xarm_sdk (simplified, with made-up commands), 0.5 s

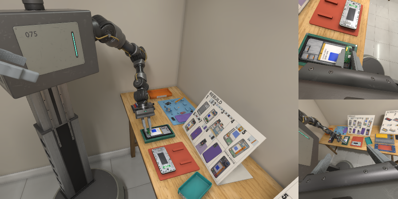R 369 -168 590, 10 81 -57, 99 -14 -3, 110. L 316 331 60, 55 -34 -76, -52 -85 0, 20. Base. Camera 805 -266 719, -54 67 -51, 77 64 2
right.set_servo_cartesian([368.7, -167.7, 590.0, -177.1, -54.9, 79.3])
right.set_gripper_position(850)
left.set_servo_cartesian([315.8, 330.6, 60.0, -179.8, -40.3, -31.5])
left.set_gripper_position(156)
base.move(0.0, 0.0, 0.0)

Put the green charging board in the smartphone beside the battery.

right.set_servo_cartesian([368.4, -167.7, 590.1, -177.1, -54.9, 79.3])
left.set_servo_cartesian([315.1, 328.0, 48.4, -180.4, -40.3, -32.1])
left.set_gripper_position(119)
